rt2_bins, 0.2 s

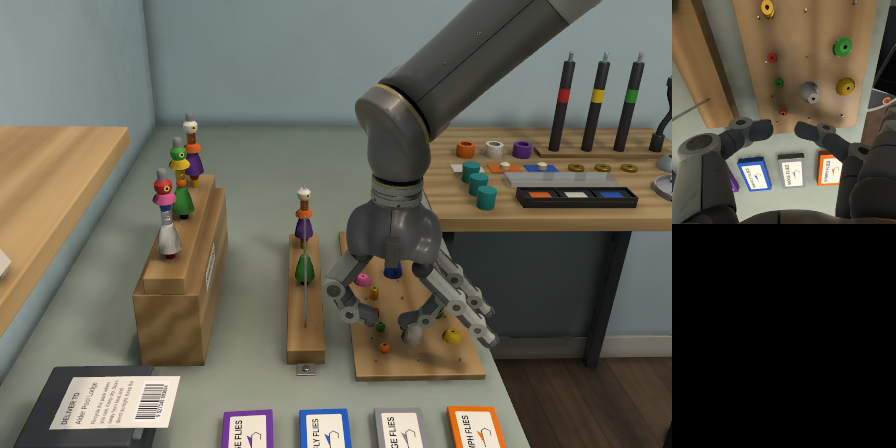R 503 152 47, 0 0 -100, -98 -18 0, 25, tips 0 -25 158, 30 125 157, 0 23 161, -30 125 157. Camera 370 827 538, 26 -85 -45, -95 -30 2

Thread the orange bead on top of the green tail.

0 128 128 118 128 128 128 225 128 130 128 128 127 129 128 125 127 128 127 129
